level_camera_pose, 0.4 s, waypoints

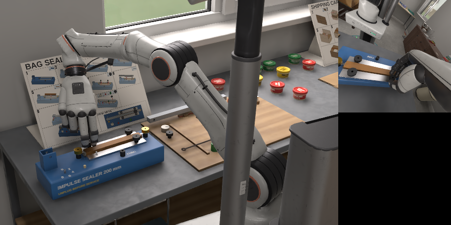R -241 784 1314, 1 100 0, 20 0 -98, 16, tips 21 48 176, 34 85 178, 9 86 178, -14 61 79, -31 60 72. Base. Camera 887, 0 47 88, 100 -1 0
R440696579501600500520500402016t500500500i500500500m500500500r500500500l500500500 B500500500

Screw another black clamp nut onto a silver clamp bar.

R439696578500600500520500402023t500497500i500503500m500503500l501500500
